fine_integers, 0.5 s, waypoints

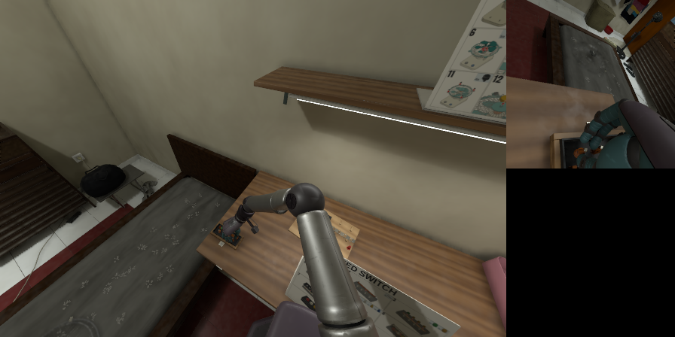R 284 488 45, 0 -1 -100, -83 55 0, 13, tips 16 33 124, 24 61 125, 6 61 126, -10 39 63, -21 39 58. Base. Camera 13 200 894, 62 38 -69, 52 -85 0
28353,48800,4486,14817,-27678,98,1315,1565,3274,12448,2361,6071,12518,570,6109,12557,-963,3923,6303,-2131,3895,5813,0,0,0

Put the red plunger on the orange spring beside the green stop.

35967,44139,8339,14403,-27890,97,1930,1507,2921,12450,2397,6372,12519,667,6347,12557,-964,3943,6560,-2143,3904,5947,0,4,1
